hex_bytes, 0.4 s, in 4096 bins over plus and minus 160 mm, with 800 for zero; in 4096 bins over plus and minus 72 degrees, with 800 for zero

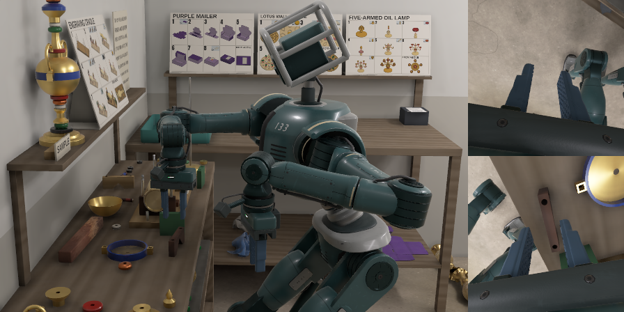R -151 561 1539, 1 100 0, -99 1 16, 34. L 54 558 1234, 1 100 0, -24 1 97, 30. Base. Camera 1420, 0 25 97, 100 -1 0

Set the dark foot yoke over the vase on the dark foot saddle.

7E27F88317FD7F6802B0A800800800800800800B93800800800
